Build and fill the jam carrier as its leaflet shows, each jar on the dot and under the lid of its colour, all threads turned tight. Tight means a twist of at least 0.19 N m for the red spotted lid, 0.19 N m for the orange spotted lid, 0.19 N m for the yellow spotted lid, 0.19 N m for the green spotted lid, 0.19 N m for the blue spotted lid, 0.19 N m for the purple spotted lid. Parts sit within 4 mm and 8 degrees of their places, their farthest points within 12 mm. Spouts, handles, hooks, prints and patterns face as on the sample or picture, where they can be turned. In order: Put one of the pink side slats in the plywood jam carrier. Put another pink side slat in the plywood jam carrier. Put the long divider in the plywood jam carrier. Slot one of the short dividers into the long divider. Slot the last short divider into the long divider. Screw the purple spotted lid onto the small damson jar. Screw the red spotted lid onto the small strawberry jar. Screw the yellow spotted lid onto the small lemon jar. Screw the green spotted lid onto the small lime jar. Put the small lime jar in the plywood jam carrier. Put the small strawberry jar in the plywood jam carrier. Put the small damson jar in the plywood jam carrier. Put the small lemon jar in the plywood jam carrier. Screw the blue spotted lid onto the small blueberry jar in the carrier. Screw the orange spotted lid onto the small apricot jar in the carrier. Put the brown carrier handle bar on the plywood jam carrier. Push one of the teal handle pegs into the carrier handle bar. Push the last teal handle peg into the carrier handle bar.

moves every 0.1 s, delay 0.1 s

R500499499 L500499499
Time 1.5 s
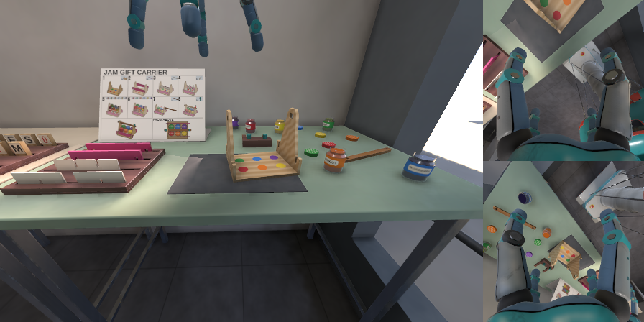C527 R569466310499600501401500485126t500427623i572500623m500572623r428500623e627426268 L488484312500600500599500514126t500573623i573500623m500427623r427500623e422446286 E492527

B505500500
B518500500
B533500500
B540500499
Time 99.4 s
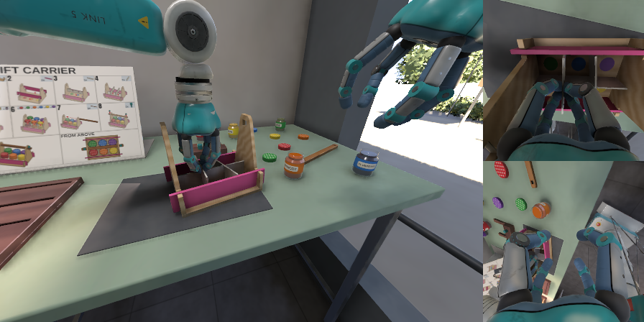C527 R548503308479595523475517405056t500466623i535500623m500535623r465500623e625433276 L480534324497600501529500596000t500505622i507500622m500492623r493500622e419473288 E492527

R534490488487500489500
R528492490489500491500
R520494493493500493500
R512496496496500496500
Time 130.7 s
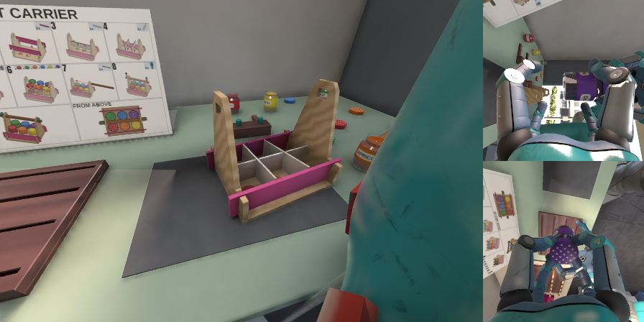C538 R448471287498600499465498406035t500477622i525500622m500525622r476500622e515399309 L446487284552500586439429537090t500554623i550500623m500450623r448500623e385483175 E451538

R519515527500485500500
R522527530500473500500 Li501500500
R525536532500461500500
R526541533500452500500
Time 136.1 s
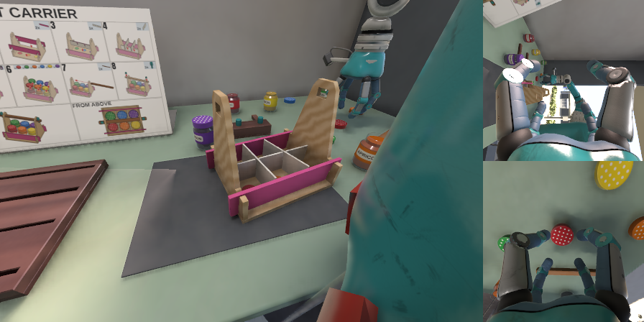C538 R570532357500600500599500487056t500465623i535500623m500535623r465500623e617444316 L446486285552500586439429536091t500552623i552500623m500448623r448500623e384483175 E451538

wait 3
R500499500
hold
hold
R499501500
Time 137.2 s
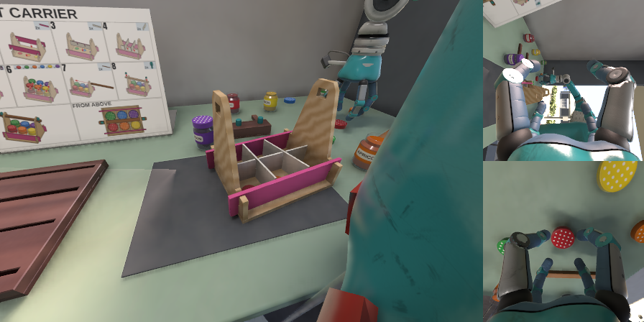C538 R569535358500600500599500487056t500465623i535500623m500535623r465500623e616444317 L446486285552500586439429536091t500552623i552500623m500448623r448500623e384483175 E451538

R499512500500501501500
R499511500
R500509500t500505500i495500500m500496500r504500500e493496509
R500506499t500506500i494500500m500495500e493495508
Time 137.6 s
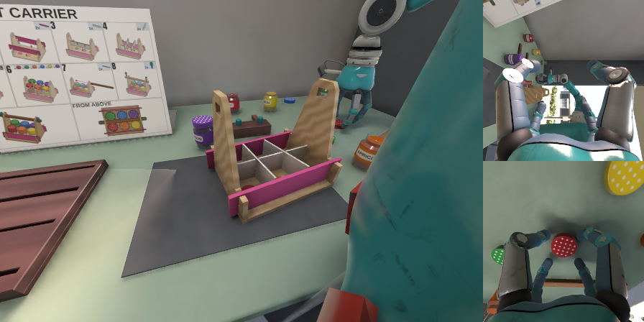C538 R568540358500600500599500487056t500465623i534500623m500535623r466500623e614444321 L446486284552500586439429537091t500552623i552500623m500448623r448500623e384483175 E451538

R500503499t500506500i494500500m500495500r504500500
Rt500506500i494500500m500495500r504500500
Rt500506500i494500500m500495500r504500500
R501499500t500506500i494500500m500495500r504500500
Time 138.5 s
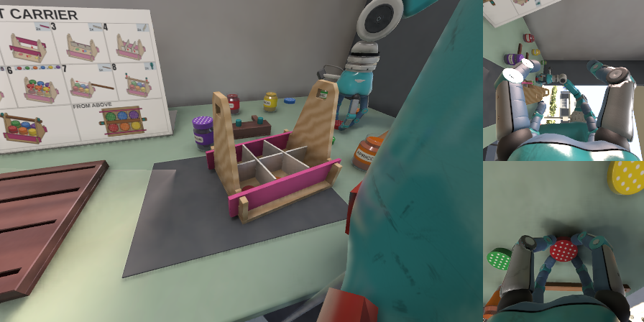C538 R568542358499600500599500486036t500477623i524500623m500527623r474500623e612443323 L446487285552500586439429537091t500552623i552500623m500448623r448500623e385483175 E451538

R498494500t500533477r543500466
R495488501500498500500t500530480i458500468m500457468r540500471
R484484505500494500500t500525485i464500477m500463477r534500479
R471482510500489500500t500524487i466500479m500464479r533500481
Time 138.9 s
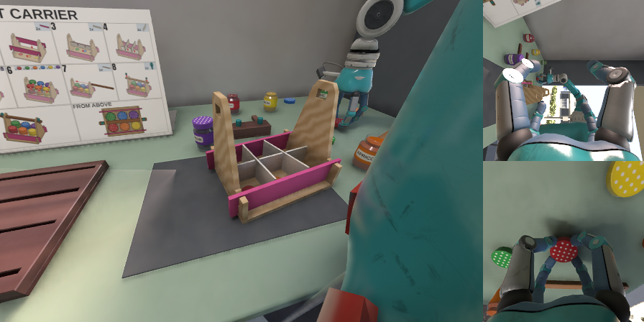C538 R566539359500600500599500489036t500478622i523500622m500527623r474500622e612443323 L446487285552500586439429536091t500552623i552500623m500448623r448500623e384483175 E451538

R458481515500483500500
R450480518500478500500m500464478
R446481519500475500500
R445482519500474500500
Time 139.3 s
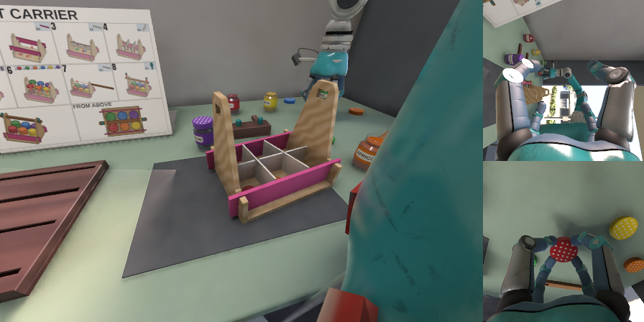C538 R550532364500600500599500512036t500477623i523500622m500527623r474500622e604443332 L446487285552500586439429536091t500552623i552500623m500448623r448500623e385483175 E451538

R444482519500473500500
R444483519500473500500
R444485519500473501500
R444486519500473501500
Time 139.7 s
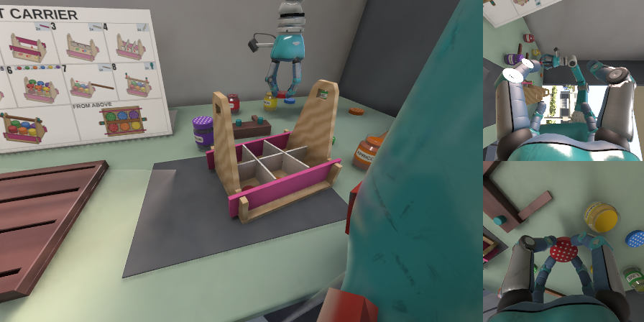C538 R526524373500600500587500550036t500477623i523500622m500527623r474500622e586442345 L446487285552500586439429536091t500552623i552500623m500448623r448500623e385483175 E451538

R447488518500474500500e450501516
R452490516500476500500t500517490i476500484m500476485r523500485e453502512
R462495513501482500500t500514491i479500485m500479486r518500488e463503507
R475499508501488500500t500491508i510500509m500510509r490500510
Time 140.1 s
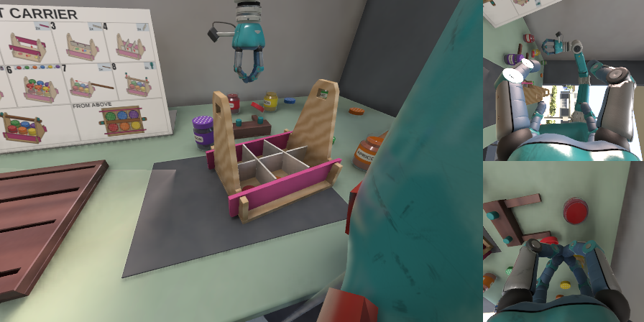C538 R502519380500600499561501579001t500493616i505500614m500507614r494500614e564443352 L446487285552500586439429536091t500552623i552500623m500448623r448500623e385483175 E451538

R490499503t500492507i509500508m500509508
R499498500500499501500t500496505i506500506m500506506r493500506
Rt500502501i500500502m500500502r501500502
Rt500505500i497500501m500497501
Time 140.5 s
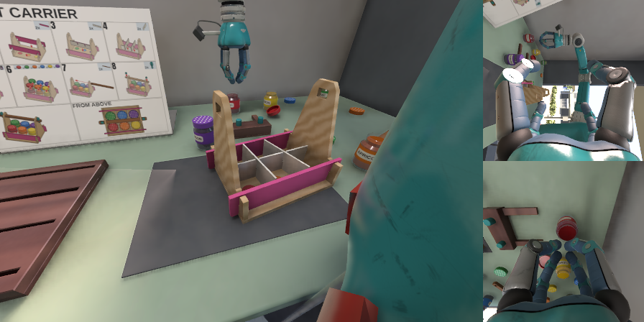C538 R495519382500600500552500585014t500486623i512500622m500514622r486500623e558444353 L446487285552500586439429537091t500552623i552500623m500448623r448500623e384483175 E451538

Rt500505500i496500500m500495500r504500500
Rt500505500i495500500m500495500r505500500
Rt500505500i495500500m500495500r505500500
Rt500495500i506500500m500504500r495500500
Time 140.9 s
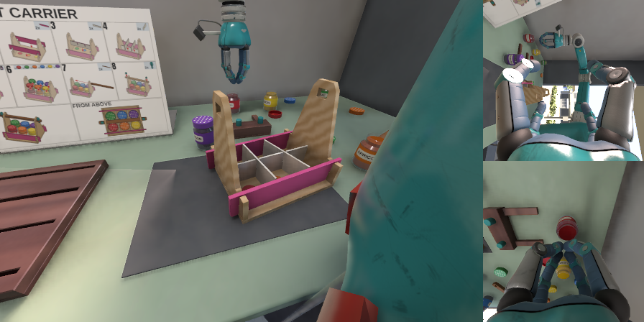C538 R496519382500600500552500585005t500492623i509500623m500510623r490500623e558444353 L446487285552500586439429537091t500552623i552500623m500448623r448500623e384483175 E451538

R504498499t500485499i515500499m500513499r486500499
R509498498t500481499i523500499m500522499r478500499
R516498496500501500500t500478500i522500500m500522500r478500500
R523499494
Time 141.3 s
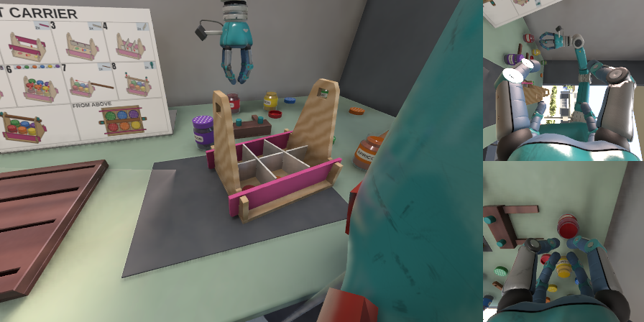C538 R497519382500600500552500585026t500480623i520500623m500520623r480500623e560443353 L446487285552500586439429537091t500552623i552500623m500448623r448500623e385483175 E451538

R532501493500501500500t500492500
R538504492500502500500m500503500r497500500
R541507491
R540510491500501500500
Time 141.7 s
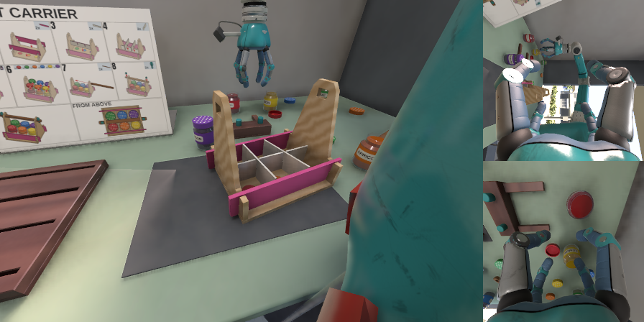C538 R510520379500600500554500584056t500465623i534500623m500534623r466500623e572443350 L446487285552500586439429537091t500552623i552500623m500448623r448500623e384483175 E451538

R534514492500501500500
R525517494500501500500
R515518496
R507517498
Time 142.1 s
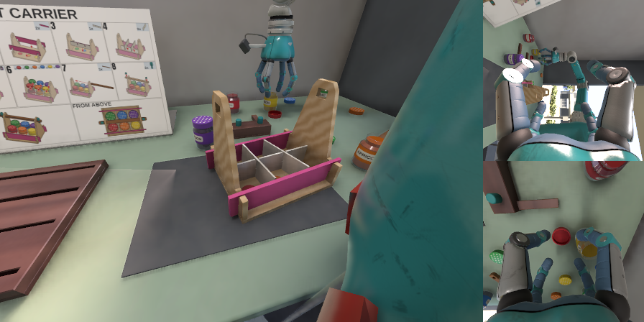C538 R525526376500600500556500583056t500465623i535500623m500535623r465500623e583444346 L446487285552500586439429537091t500552623i552500623m500448623r448500623e384483175 E451538

R502512499
R501507500
hold
hold
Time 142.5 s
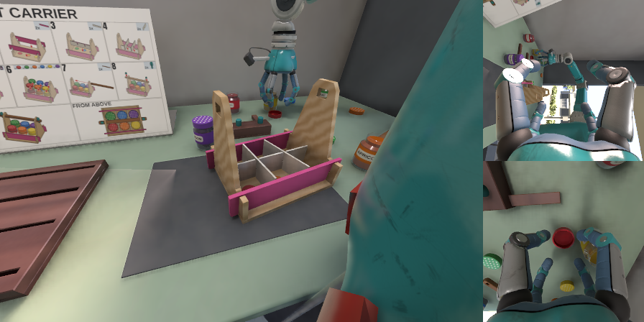C538 R526532376500600500556500583056t500465623i535500623m500535623r465500623e583445347 L446487285552500586439429537091t500552623i552500623m500448623r448500623e384483175 E451538

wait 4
R501498499
hold
hold
hold
R501500499
R501502499500501500500
R501505499
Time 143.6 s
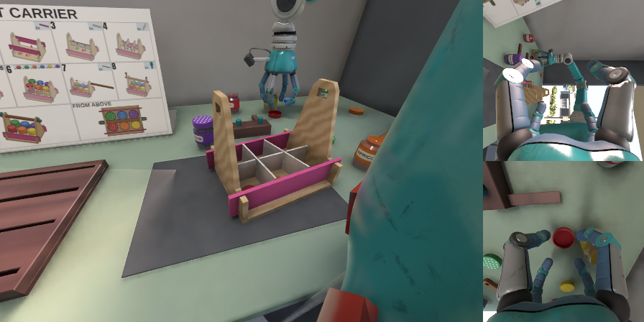C538 R527533376500600500556500583056t500465623i535500623m500535623r465500623e583445347 L446487285552500586439429537091t500552623i552500623m500448623r448500623e384483175 E451538

R501508499
R501510499
R501511499
R501511499
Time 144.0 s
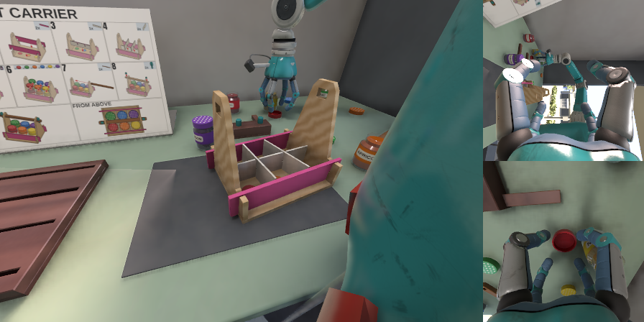C538 R527536376500600500556500583056t500465623i535500623m500535623r465500623e582446348 L446487285552500586439429537091t500552623i552500623m500448623r448500623e384483175 E451538

R501509499t500504500i496500500m500496500r504500500e495499502
R501506500t500505500i495500500m500495500r505500500e495499502
R500502500t500505500i495500500m500495500
Rt500505500i495500500m500495500r505500500
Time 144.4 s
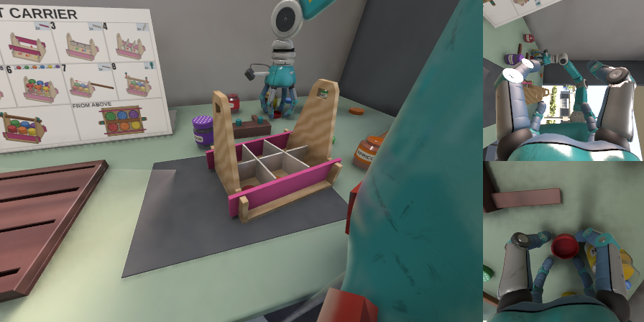C538 R527541376500600500557500583050t500468623i532500623m500532623r468500623e580447349 L446487285552500586439429537091t500552623i552500623m500448623r448500623e384483175 E451538

Rt500505500i495500500m500495500r505500500
Rt500505500i495500500m500495500r505500500
Rt500505500i495500500m500495500r505500500
Rt500506498i491500497m500491497r509500497
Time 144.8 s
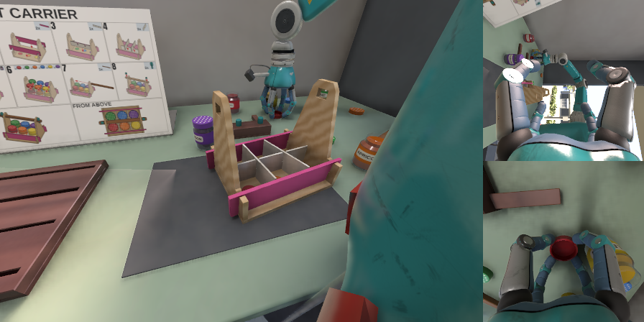C538 R527541376500600500556500583040t500474624i527500624m500527623r473500623e580447349 L446487285552500586439429537091t500552623i552500623m500448623r448500623e384483175 E451538

Rt500520490i472500485m500472485r527500486
Rt500531480i459500469m500459469r541500470
Rt500533477i456500464m500456464r543500465
R500493500i457500466m500457466r543500466
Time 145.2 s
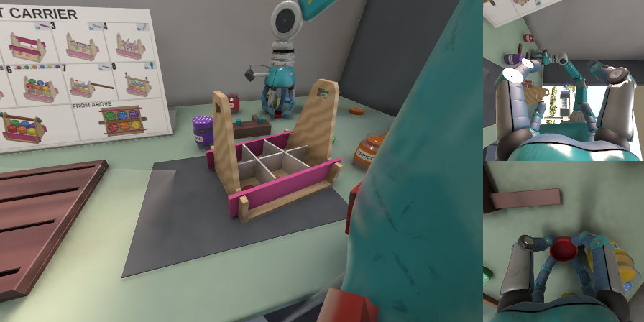C538 R527541376500600500556500583035t500476623i525500622m500525622r476500622e580447349 L446487285552500586439429537091t500552623i552500623m500448623r448500623e384483175 E451538

R500484499
R498472497
R495463494499500501500
R485460484495500503500
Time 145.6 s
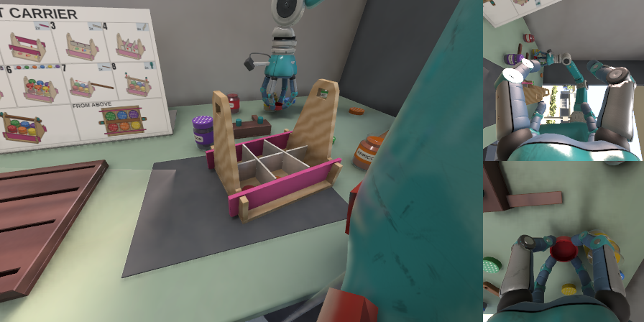C538 R526533375500600500556500583035t500477622i525500622m500525622r476500622e582445347 L446487285552500586439429537091t500552623i552500623m500448623r448500623e384483175 E451538

R474461473491500506500
R467465467486500509500
R465469463481499512500
R463472461478499515500
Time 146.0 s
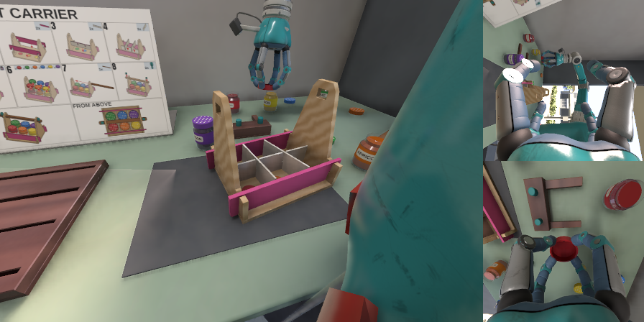C538 R514517362489598483555520581035t500477622i525500622m500525622r476500622e584442346 L446487285552500586439429536091t500552623i552500623m500448623r448500623e385483175 E451538

R462475461477500516500
R461477460476500516500e486501506
R461478460475499516500e484502507
R461479459475499516500
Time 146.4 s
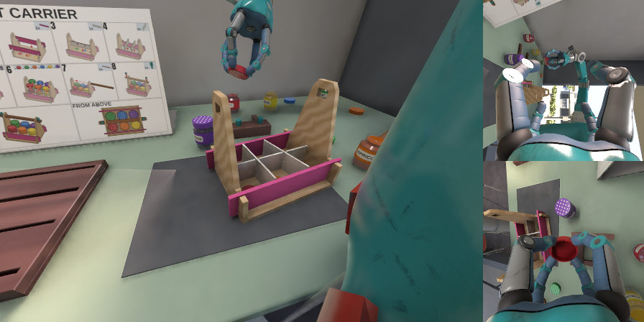C538 R497506344468581451544559568035t500477622i525500622m500525622r476500622e580442347 L446487285552500586439429536091t500552623i552500623m500448623r448500623e384483175 E451538

R461481459475500516500
R461481458475500516500
R461481457475500516500
R460482456475499515500e472523511
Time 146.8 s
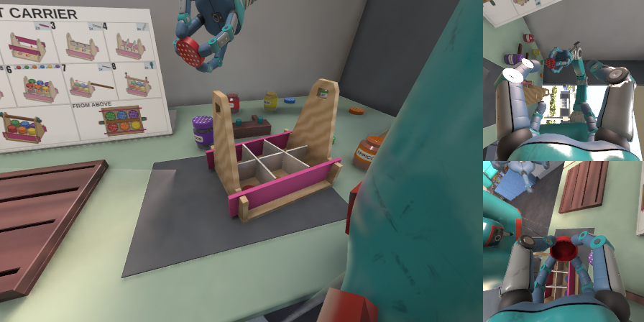C538 R479497325453548426526588541035t500477622i525500622m500525622r476500622e572446351 L446487285552500586439429537091t500552623i552500623m500448623r448500623e384483175 E451538

R460483457477499515500e467526510
R461484458480500513500e468529508
R464485459483500510500e467528505
R470487465488500507500e469523502
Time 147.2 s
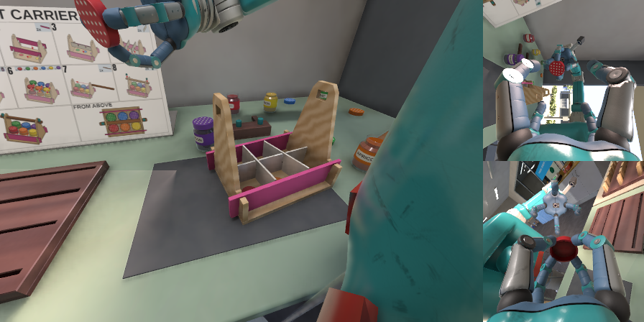C538 R460489305449509415505600507035t500477622i525500622m500525622r476500622e555460356 L446487285552500586439429537091t500552623i552500623m500448623r448500623e385483175 E451538

R476490471493500505500e477515501
R485494480
R493498487499501500500
R497498494
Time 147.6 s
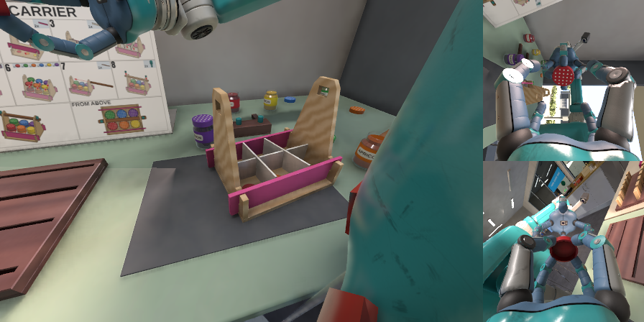C538 R453485296449501414501600501035t500477622i525500622m500525622r476500622e548464356 L446486285552500586439429536091t500552623i552500623m500448623r448500623e384482175 E451538

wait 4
R501499499
hold
hold
L502499501t500495500i496500500m500504500r505500500
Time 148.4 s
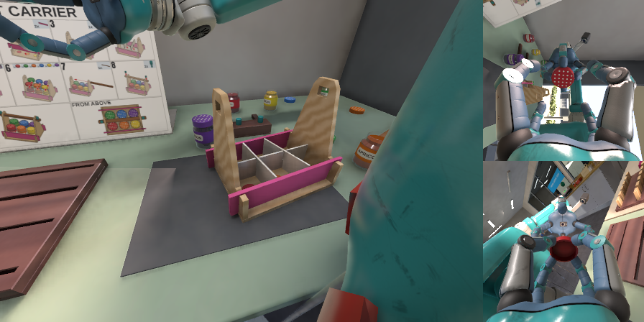C538 R452486295448501415501600500035t500477622i525500622m500525622r476500622e547464356 L446486285552500586439429537091t500552623i552500623m500448623r448500623e384482175 E451538

L503499503t500488500i488500500m500512500r513500500
L504499506i488500500m500512500r513500500
L506499508t500492500i488500500m500512500r512500500
L507499509t500491500i489500500m500512500r511500500
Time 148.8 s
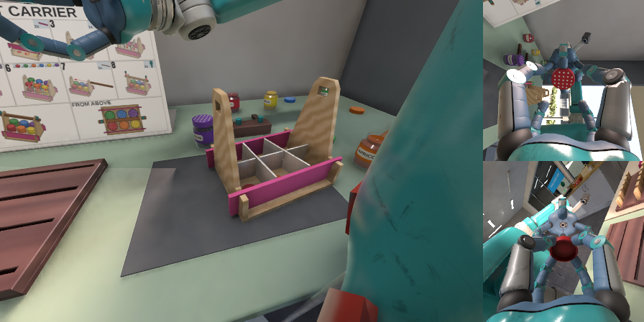C538 R452486295448501415501600500035t500477622i525500622m500525622r476500622e547464356 L447486286552500586439429537073t500543623i543500623m500457623r457500623e384482177 E451538

L507499510t500498500i496500500m500504500r504500500
L507499510t500491498i488500497m500512497r512500497
L506499509t500495500i496500500m500503500r503500500
L505499506t500494499i491500498m500509498r508500498
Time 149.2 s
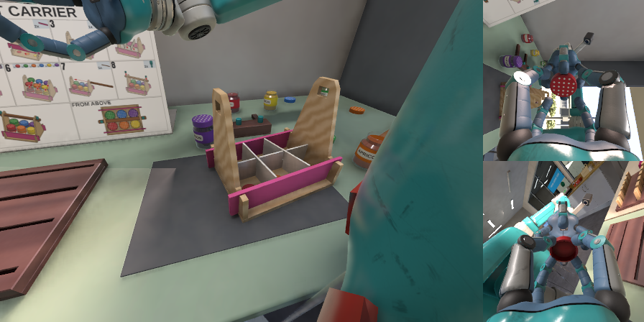C538 R452486295448501415501600500035t500477622i525500622m500525622r476500622e547464356 L449486291552500586439429537055t500536623i533500623m500467623r467500622e385480183 E451538

L503499504t500500501i502500501m500498501r498500501
Lm500498501
Ri457501467r542501467 L501499500t500501501
Lt500497501i497500501m500503501r503500501
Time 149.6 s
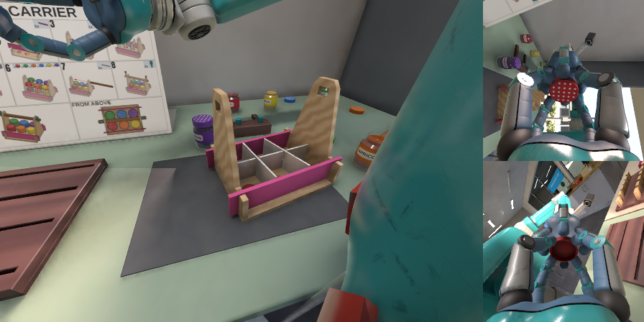C538 R452486295448501415501600500035t500477622i525500622m500525622r476500622e547464356 L451486293552500586439429537048t500532623i530500623m500470623r470500622e385480186 E451538

Ri457501467r542501467 Lt500495500m500505500
Ri457501467r542501467 Lt500495500i495500500m500505500r504500500
Ri457501467r542501467 Lt500494500i494500500m500506500r505500500
Ri457501467r542501467 Lt500497500i494500500m500505500r505500500
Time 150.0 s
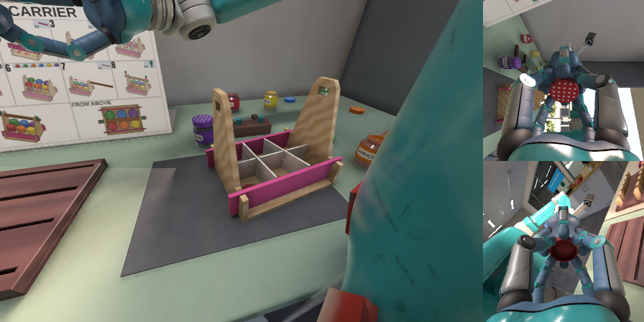C538 R452486295448501415501600500035t500477622i524500622m500525622r476500622e547464356 L451486293552500586439429537040t500527624i527500623m500474623r473500623e385480186 E451538

Ri457501467r542501467 Li498500499m500502499r502500499
Ri457501467r542501467 Lt500492497i489500496m500511496r511500496
Ri457501467r542501467 Lt500485494i480500491m500520491r520500491
Ri457501467r542501467 Lt500482491i475500487m500525487r525500488
Ri457502467r542501467 Lm500524488
Ri457502467r542502467 Li476500488
Ri457502467r542502467
Ri457502467r542502467
Ri457502467r542502467
Ri457502467r542502467
Ri457502467r542502467
Ri457502467r542502467
Ri457502467r542502467
Ri457502467r542502467
Ri457502467r542502467
Ri457502467r542502467
Ri457502467r542502467
Ri457502467r542502467
Rt500526485i465502478m500464477r535502478
Rt500509496i486501495m500486495r514501495
Rt500499500i501500500m500501500r499500500
Rt500498500i502500500m500502500r498500500
Rt500498500i502500500m500502500r498500500
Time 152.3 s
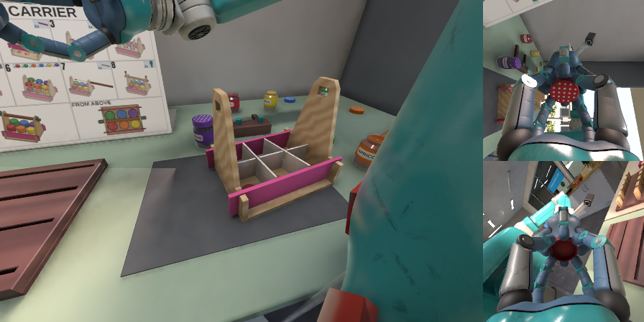C538 R452486295448501415501600500039t500474623i527500623m500527623r474500623e547464356 L451486293552500586439429536036t500525623i525500623m500476623r474500623e385480186 E451538

Rt500497500i503500500m500503500r497500500
Rt500492500i507500500m500507500r493500500
Rm500506500
hold
hold
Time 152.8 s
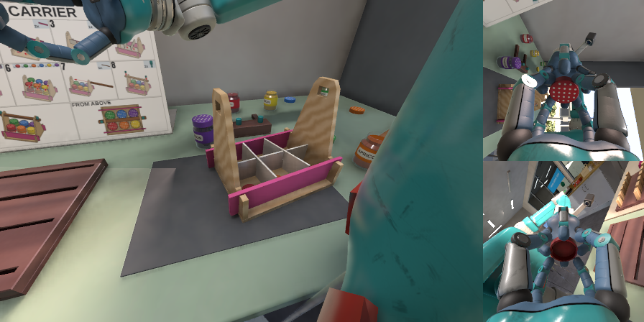C538 R452486295448501415501600500052t500467623i532500623m500533623r468500623e547464356 L451486293552500586439429537036t500525623i525500623m500476623r474500623e385480186 E451538

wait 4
R501498500
R503498502
R505499506
R509499512
